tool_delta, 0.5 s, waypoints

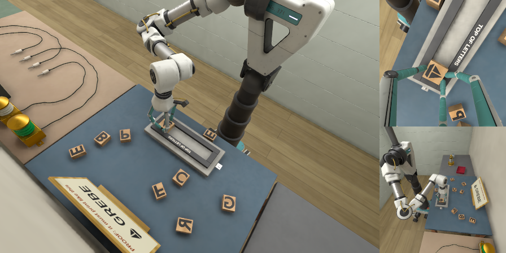R -33 732 504, 0 100 -1, -60 -1 -80, 39, tips 0 -54 199, 10 7 200, -10 7 200. Base. Camera 779, 9 81 57, 99 -11 0

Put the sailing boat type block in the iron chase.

R499500502500500500511t500490500i503502499m497502499
